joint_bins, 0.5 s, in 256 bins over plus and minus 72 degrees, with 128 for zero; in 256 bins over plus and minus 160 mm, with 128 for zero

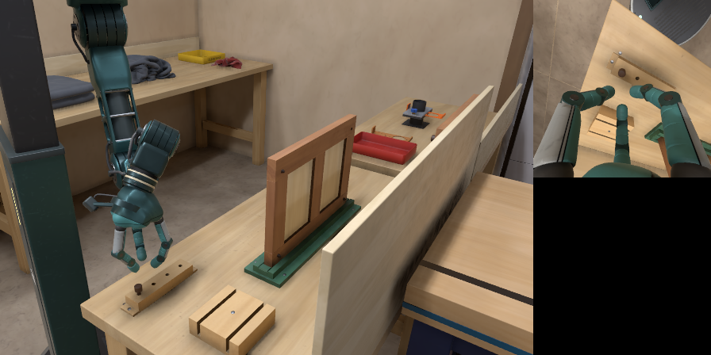R joints 93 17 115 -38 -107 -130, -5 -386 892, 0 -6 -100, 95 31 -2, 27, tips 0 -22 152, 19 11 152, -19 11 153. Torso joints 656. Base. Camera -242 -1106 1422, 54 73 -43, 81 -58 3

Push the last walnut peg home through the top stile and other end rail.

130 127 120 130 133 128 48 128 128 128 128 128 128 128 128 128 128 128 128 128
